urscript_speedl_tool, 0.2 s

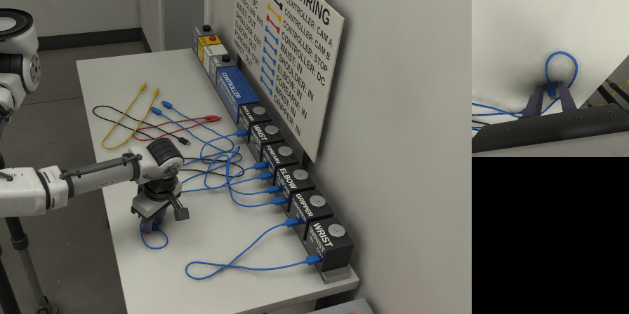R -142 882 813, -16 98 11, -59 0 -81, 30. Base. Camera 1696, 4 64 77, 100 -6 0

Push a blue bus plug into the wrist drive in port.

speedl(in_tool([0.000, 0.000, 0.000, 0.00, 0.00, 0.00]), a=5)
rq_move(255)
set_base([0.000, 0.000, 0.00])
